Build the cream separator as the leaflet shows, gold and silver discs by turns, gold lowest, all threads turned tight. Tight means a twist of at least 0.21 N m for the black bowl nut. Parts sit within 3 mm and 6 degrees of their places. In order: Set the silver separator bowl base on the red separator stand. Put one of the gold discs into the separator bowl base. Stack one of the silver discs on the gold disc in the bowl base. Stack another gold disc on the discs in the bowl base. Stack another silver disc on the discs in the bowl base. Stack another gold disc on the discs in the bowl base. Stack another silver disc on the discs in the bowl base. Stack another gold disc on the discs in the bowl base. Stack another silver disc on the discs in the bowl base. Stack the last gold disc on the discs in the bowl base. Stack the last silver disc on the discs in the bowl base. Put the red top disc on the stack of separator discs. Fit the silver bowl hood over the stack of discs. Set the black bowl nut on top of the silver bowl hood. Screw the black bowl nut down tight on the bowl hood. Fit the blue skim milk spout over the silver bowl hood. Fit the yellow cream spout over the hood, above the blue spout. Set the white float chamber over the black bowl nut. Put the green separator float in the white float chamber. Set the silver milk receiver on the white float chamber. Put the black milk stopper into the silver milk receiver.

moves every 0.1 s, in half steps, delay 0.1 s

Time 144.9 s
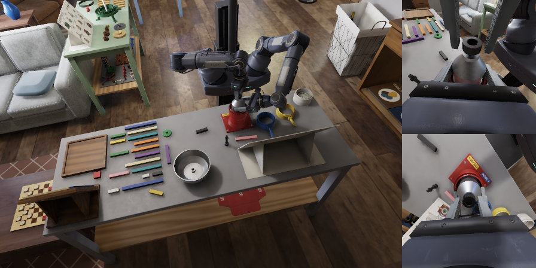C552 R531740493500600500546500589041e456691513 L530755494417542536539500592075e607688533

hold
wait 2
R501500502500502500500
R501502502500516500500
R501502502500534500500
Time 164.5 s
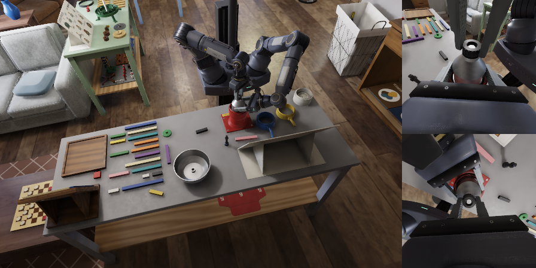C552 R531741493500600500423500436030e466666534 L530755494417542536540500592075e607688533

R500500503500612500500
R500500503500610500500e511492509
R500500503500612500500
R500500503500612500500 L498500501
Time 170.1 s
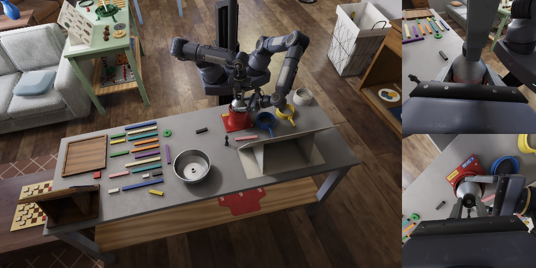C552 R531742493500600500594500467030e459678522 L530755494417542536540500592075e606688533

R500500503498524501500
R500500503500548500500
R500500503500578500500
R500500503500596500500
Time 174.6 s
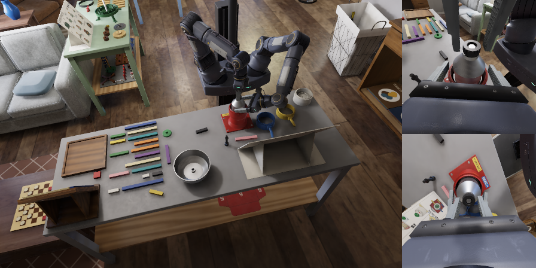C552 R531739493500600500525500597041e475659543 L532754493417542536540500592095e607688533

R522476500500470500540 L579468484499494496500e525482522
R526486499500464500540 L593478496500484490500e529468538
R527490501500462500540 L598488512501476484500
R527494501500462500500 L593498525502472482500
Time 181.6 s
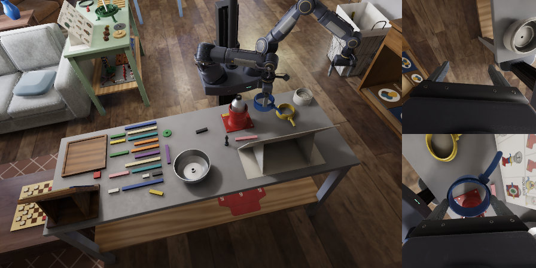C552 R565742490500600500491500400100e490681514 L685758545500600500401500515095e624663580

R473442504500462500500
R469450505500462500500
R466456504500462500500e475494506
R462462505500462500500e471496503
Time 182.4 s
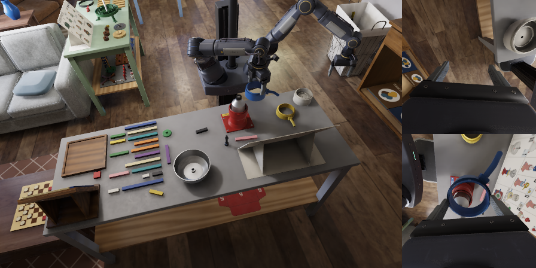C552 R551723491500600500546500411100e478677518 L685758545500600500401500515095e624663580

R434496507500462500500
R434502507500464500500
R440506508500468500500
R453510506500474500500
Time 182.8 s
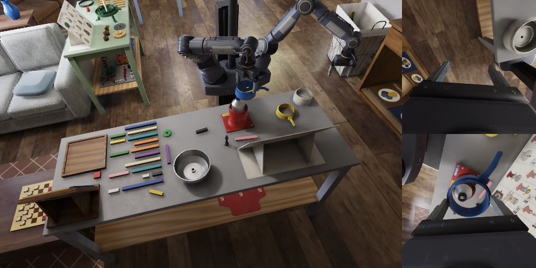C552 R538723492500600500568500427100e466675522 L685758545500600500401500515095e624663580

R469514505500484500500
R485510503500492500500
R494502502
hold
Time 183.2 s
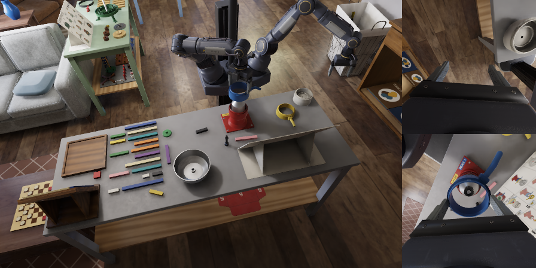C552 R531725493500600500578500437100e460675525 L685758545500600500401500515095e624663580

hold
R500516503
R500534503e495514486
R498552501
R497562502
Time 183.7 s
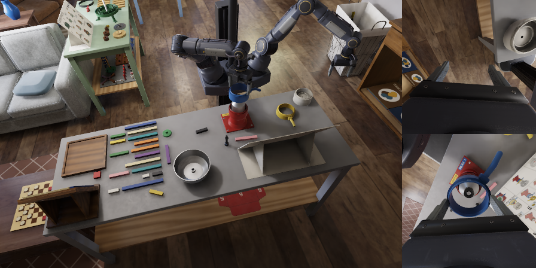C552 R531729493500600500578500437100e459676524 L685758545500600500401500515095e624663580

R497568502
R497564502
R498554501
R498540501
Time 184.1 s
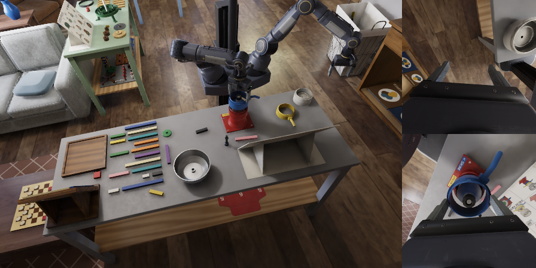C552 R531743493500600500578500437100e458680521 L685758545500600500401500515095e624663580

R500528503
R500520503
R498510501
Re498508494
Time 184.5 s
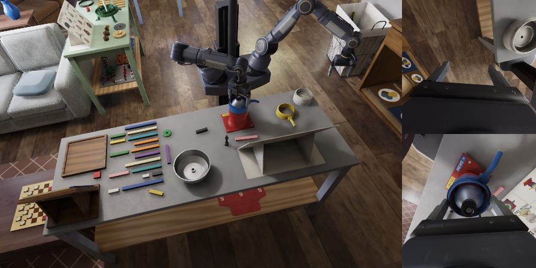C552 R531750493500600500578500437100e458682519 L685758545500600500401500515095e624663580

hold
hold
R497500502500500500510
R497500502500500500504
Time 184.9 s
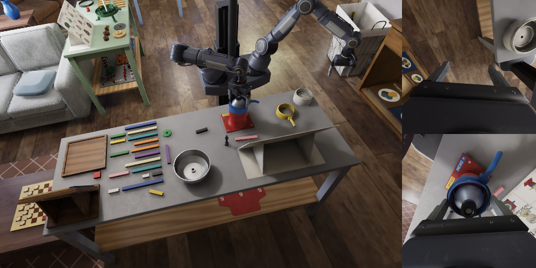C552 R531750493500600500578500437100e458683518 L685758545500600500401500515095e624663580

hold
R497502502
hold
hold
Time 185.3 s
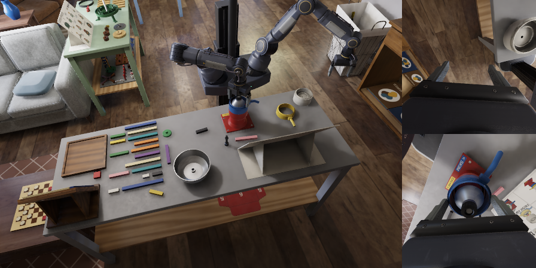C552 R531750493500600500578500437104e457683519 L685758545500600500401500515095e624663580

R498498501
R501482502
R508466504500504500500
R536462509500514500500
R566470515500524500500
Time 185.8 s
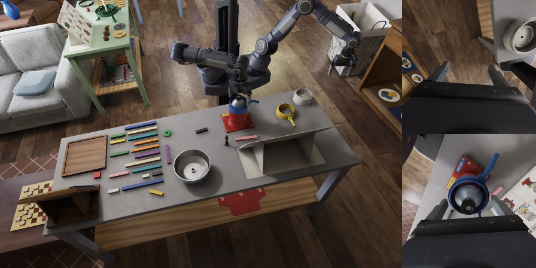C552 R533746494500600500576500435104e458681519 L685758545500600500401500515095e624663580

R589488519500532500500
R594504520500536500500e583508472
R591518519499536498500e584516473
R586526518499536498500e580516478
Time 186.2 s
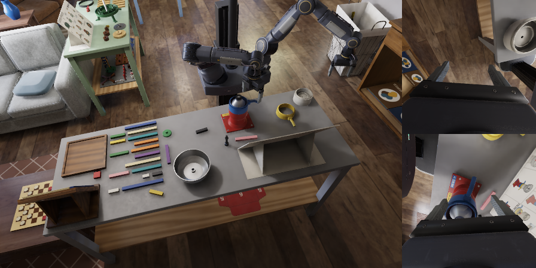C552 R551744497499600500559501419104e473681515 L685758545500600500401500515095e624663580

R587534520499536498500e585518482
R586540518500536500500e586520487
R583544518500536500500e585526489
R583546518499536498500
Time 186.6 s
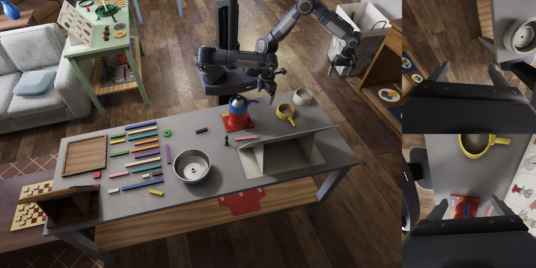C552 R570752500499600500536501407104e491685511 L685758545500600500401500515095e624663580

R584548519499536498500
R583546518499534498500
R583548518499536498500
R580550517499536498500
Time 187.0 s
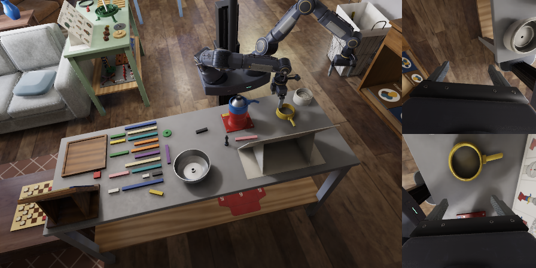C552 R588763504499600500510500401104e509690511 L685758545500600500401500515095e624663580

R575552516499532498500e578546511
R565554513499526498500
R543550509499518498500
R519538506499510498500
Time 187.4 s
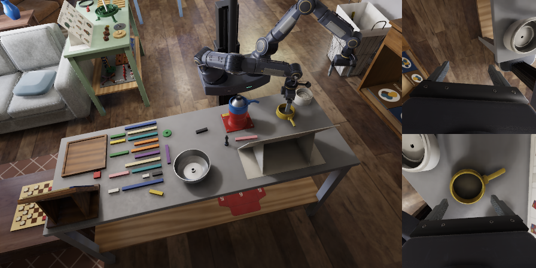C552 R604774507499600500488500401104e526699513 L685758545500600500401500515095e624663580

R505520504
R498506501
hold
hold
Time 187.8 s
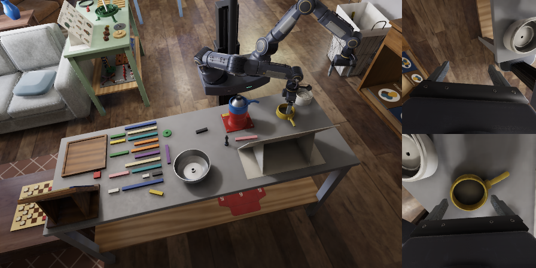C552 R605778507500600500485500401104e529702514 L685758545500600500401500515095e624663580

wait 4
R496498501
hold
hold
hold
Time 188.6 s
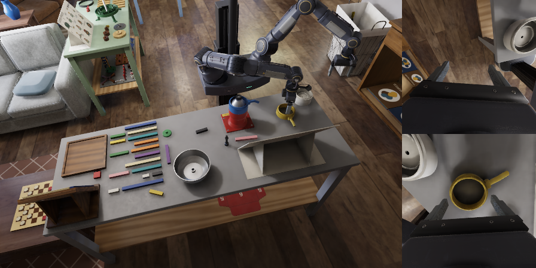C552 R605778507500600500485500401104e529702514 L685758545500600500401500515095e624663580

R498512501
R498524501
R498530501
R500526503
R500518503
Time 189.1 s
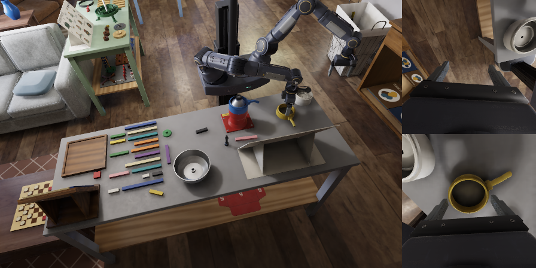C552 R605783507500600500485500401104e529704513 L685758545500600500401500515095e624663580

R498510501
hold
hold
R498500501500500500460
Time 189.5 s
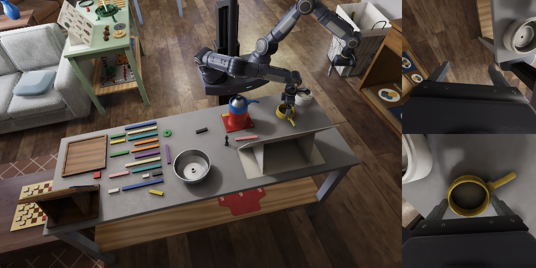C552 R605786507500600500485500401104e530705513 L685758545500600500401500515095e624663580

R498500501500500500460
R498500501500500500460
hold
R498500501500500500460
R497500502500500500490
R497496502500500500490 L494498499500500500509
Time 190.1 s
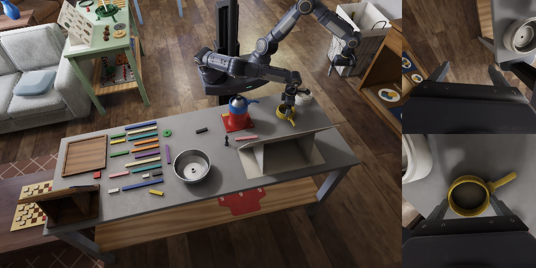C552 R605786507500600500485500401100e530705513 L685758545500600500401500515095e624663580

R497480502500500500490 L478502496500494500500
R496458501500502500500 L458506493500488500500
R484432499500510500500 L433508488499480498500
R471414496500520500500e467456501 L411512481500472500500
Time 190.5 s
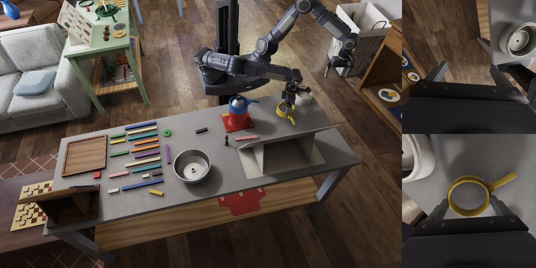C552 R605780507500600500484500401100e529703514 L679759544500600500400500509104e623662581

R459410494499530498500e457452501 L399514478500470500500
R454414493500536500500 L394518477500468500500
R451426493500536500500 L395518478500468500500
R453434492500536500500 L397518479500468500500
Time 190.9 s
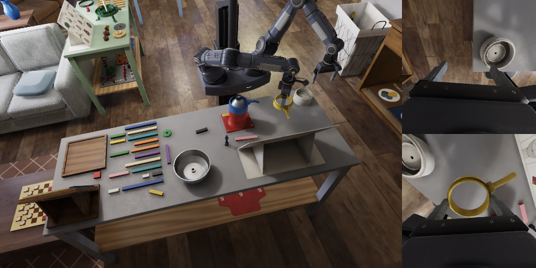C552 R596762505500600500462500407100e520693514 L658763539501600500401501486104e616658586

R451436493500536500500 L402526478500468500500
R450436491500536500500 L410532480498472501500
R450436491500536500500 L438536487500480503500
R451438493501536502500e459470511 L469532495
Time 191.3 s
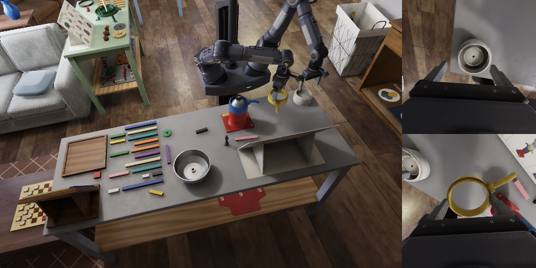C552 R586749503500600500439500421100e510683517 L639769534501600500406501466104e612656586

R451440493501536502500e459472511 L489520498500496500500
R450440491500538500500
R448446492500536500500
R443452491500536500500
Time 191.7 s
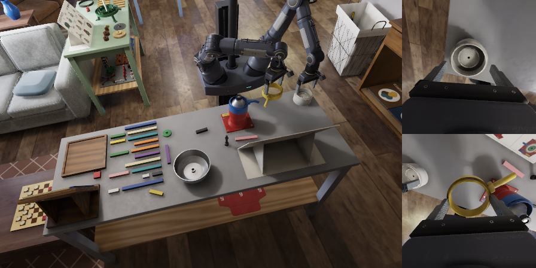C552 R576736501500600500420500440100e501676520 L637773534500600500407500463104e612657582

R440460491500536500500
R440464491500536500500
R436470489498536501500
R434478490498536501500
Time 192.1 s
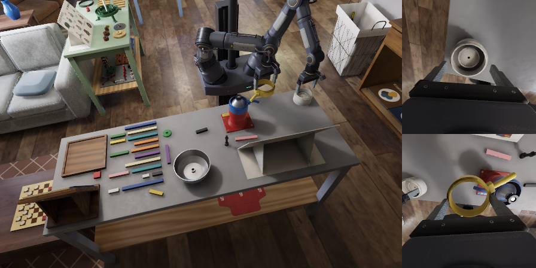C552 R564728499500600500407500463100e491670525 L637773534500600500407500463104e612657582

R426484488500538500500
R425488487500536500500e446486523
R423494488500536500500
R423500488500536500500
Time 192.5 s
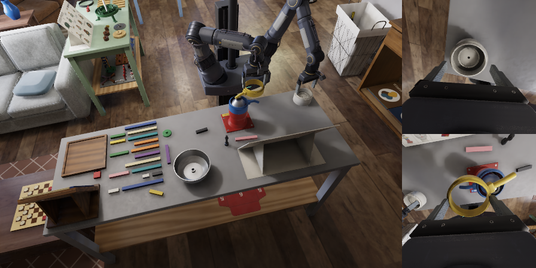C552 R549725496500600500401500490100e480665531 L637773534500600500407500463104e612657582

R426502488500534500500
R432504489501532502500
R448510492501524502500
R467514494500516500500
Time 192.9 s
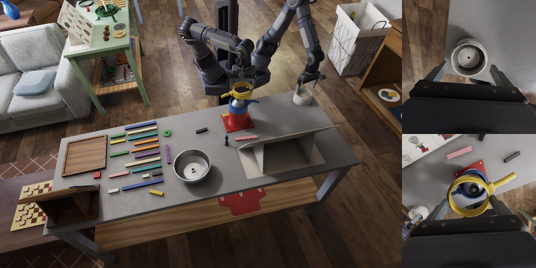C552 R534726494500600500401500514100e471662538 L636773534500600500407500463104e612657582

R484510499
hold
hold
R498498501
R498500501 L498500501
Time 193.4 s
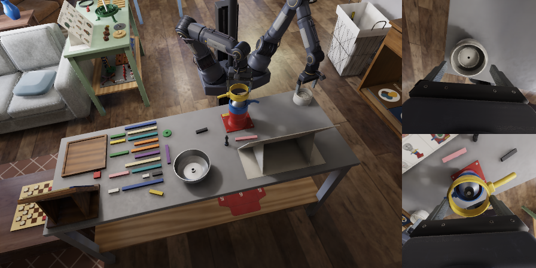C552 R531728493500600500402500519100e468662540 L636773534500600500407500463104e612657582

R498512501500502500500 L500512503
R500528503 L501524502
R498544501 L501530502
R498550501 L500528500
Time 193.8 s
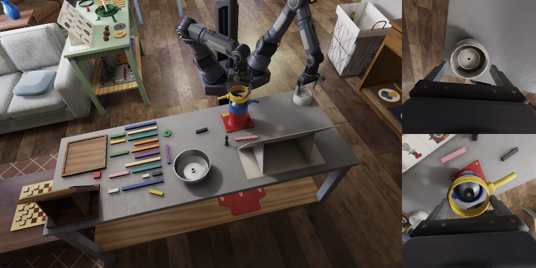C552 R531732493500600500402500520100e468662539 L637776534500600500407500463104e612658579

R500542503 L500520500
R500530503 L500510500
R498520501
R498516501 L500500503
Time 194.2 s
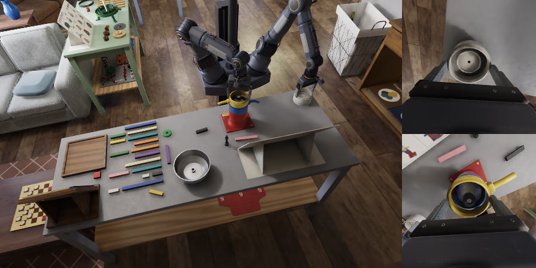C552 R531741493500600500402500520100e469663537 L637780534500600500407500463104e613659575

R498510501
hold
L498500501
hold
R498500504500500500510 L498500501500500500460
R498500504500500500504 L498500501500500500460
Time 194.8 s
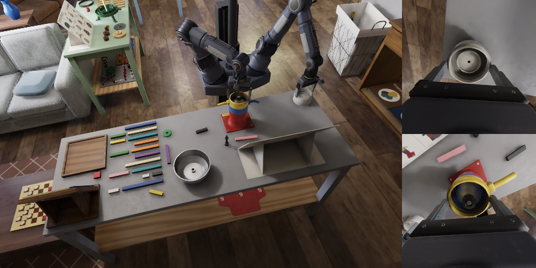C552 R531743493500600500402500520100e469664536 L637780534500600500407500463103e613659575

L498500501500500500460
R498500501
hold
L500500503500500500490
R498496501 L500496503500500500490
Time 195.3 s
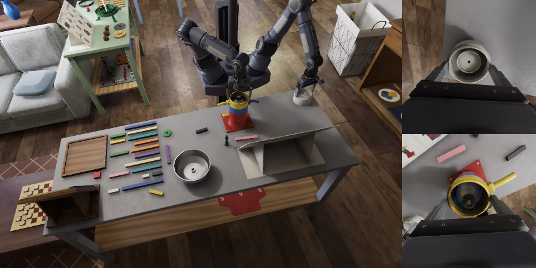C552 R531743493500600500402500520104e469664537 L637780534500600500407500463100e613659575

R498480501e494500499 L500478503500500500490
R493460500500500500460 L497454500
R467446498500500500460 L485428496499504498500
R439444493500500500460 L469412490499510498500
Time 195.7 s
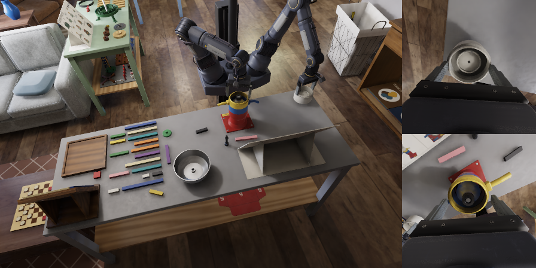C552 R530737493500600500402500520102e468663537 L636774533500600500407500463099e613658579

R413458490500498500460 L447408483500516500500
R398480486500498500460 L431418475500520500500
R392502485500498500462 L418430470500524500500
R394514484 L411440467501526502500
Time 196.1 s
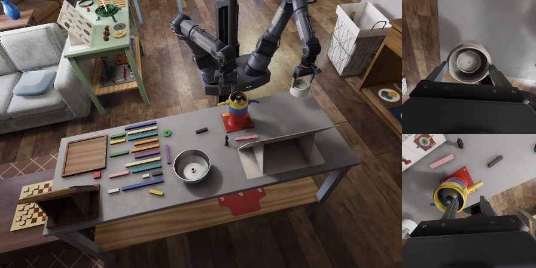C552 R511730490500600500402500519044e461660547 L625756529501600500403501475099e610654593

R395522486 L410444465501526502500
R396530487 L407446465500526500500
R402538488498498501500 L408448466498526501500
R403544487 L407446468498528501500
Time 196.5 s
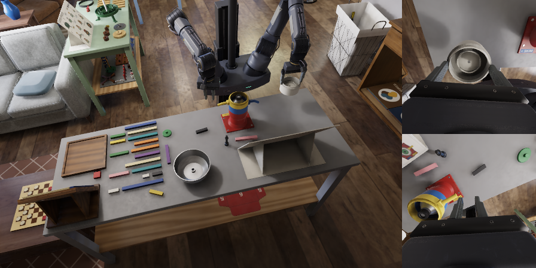C552 R489736487500600500402500518028e456659555 L605745522501600500400501494099e609654593

R403548487 L408446466500528500500
R403548487 L408446466500528500500
R406548488500498500500 L408446466500528500500
R404550489 L406446466498528501500
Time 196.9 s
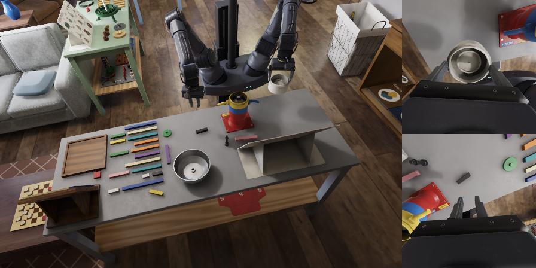C552 R469746484500600500401500517028e454660556 L586733514501600500401501514099e604653589

R403550487e474520479 L406450466498526501500e456500458
R403550487 L404454464501526502500
R406550488498498501500 L402464464500528500500
R409550488 L400472462500528500500
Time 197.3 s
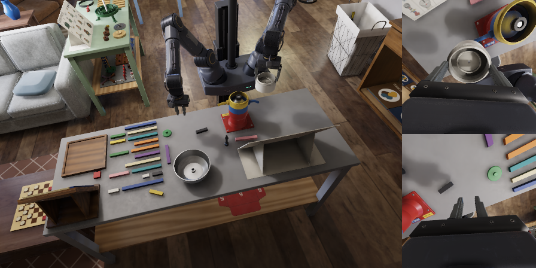C552 R448757482501600500401501516028e449663553 L566723507500600500406500534099e596653580

R409552488 L402480464498528501500
R412558489 L400488462498528501500
R425566491501498502500 L400498462498526501500
R444572493 L408504466500524500500
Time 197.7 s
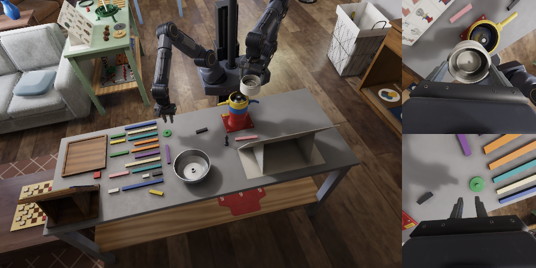C552 R429769479500600500401500515028e442670546 L544720499501600500415501552099e584656569

R469562497 L432512476500518500500
R490544500 L459516487498512501500
R500520503 L485510496
hold
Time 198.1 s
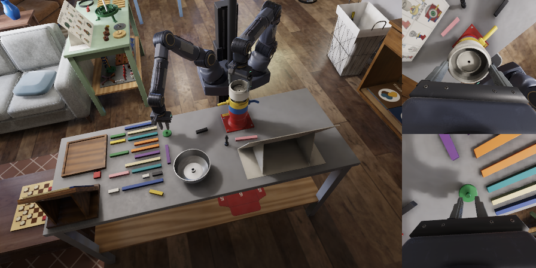C552 R423782478500600501401500514028e437677541 L531723494501600500422501562099e574661560

R501498502 L501498502
hold
hold
hold
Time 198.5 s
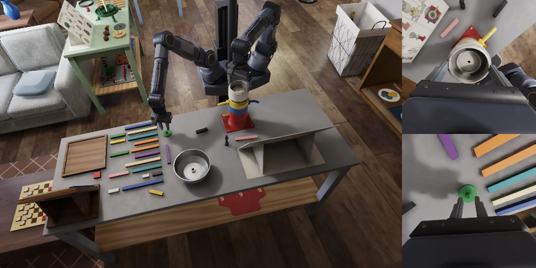C552 R423782478500600500401500515028e437677540 L531723493500600499422501562099e574661560

R504496502 L505498504
R505496504
L505498504
hold
R501498502
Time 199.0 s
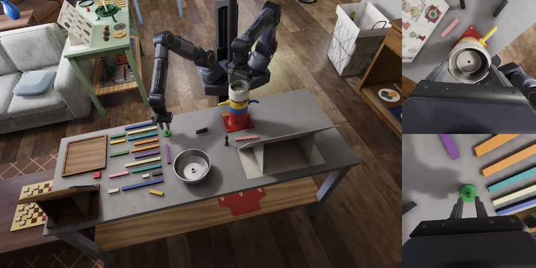C552 R424782478500600500401500515028e437677540 L531723494500600499422501562099e574661560

hold
R501506502 L501502502500498500500
R501522502e488516494 L501510502501494502500
R501534502 L501520502501492502500
R503536500 L501524502500494500500
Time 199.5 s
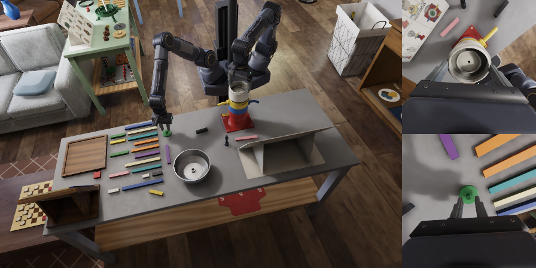C552 R424785478500600500401500515028e436678540 L531725493500600500420500560099e574661560

R503526500 L502522503
L502518503
R501500502 L502512503
R501498502
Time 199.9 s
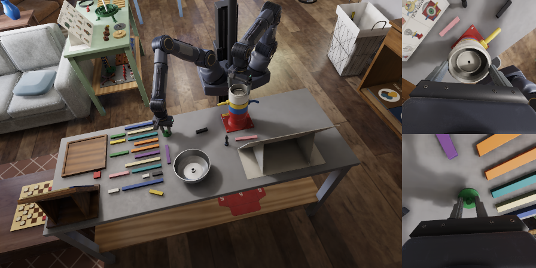C552 R424790478500600501401500515028e435681537 L531729493500600500419500558099e574661559

hold
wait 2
L501500502
L501494502
L501492502502494499500
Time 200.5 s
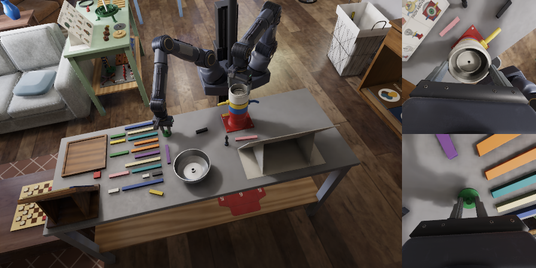C552 R424790478500600500401500515028e435682537 L531729493500600499419500558099e574661559

L502494503500488500500
L501496504500486500500
L502498503500488500500
L502506503500492500500
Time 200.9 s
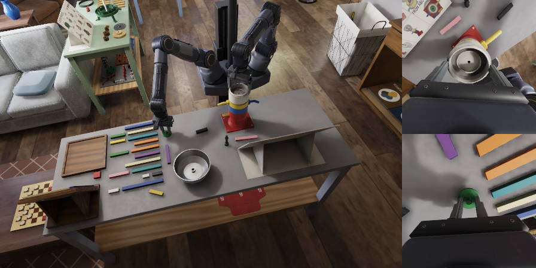C552 R424790478500600500401500515028e435681537 L531728493500600500415500553099e573661559

L502512503
L502510503
hold
hold
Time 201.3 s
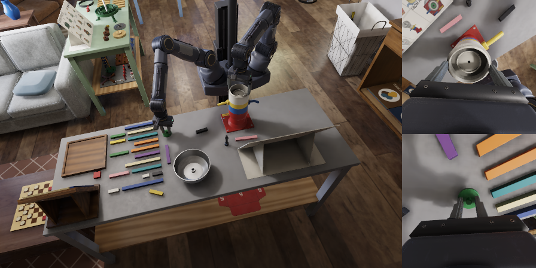C552 R424790478500600500401500515028e435681537 L531730493500600500413500550099e573661559

R501498502497500500472 L501502502500500500510
L501502502500500500505
R501498502500500500500
R501498502
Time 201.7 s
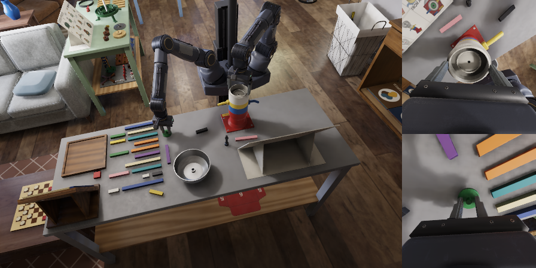C552 R424790478500600499401500514028e435681538 L531730493500600500413500550099e573661559

hold
hold
R502486503 L504492502
R504466502 L507474503
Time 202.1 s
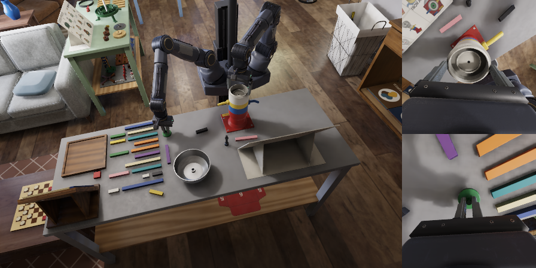C552 R424790478500600500401500515013e435681538 L531730493500600500413500550104e573662559

R515442504500498500500 L529462507
R532422507500492500500 L564466511
R553412509500488500500 L594478512
R570414512500484500500 L604488513
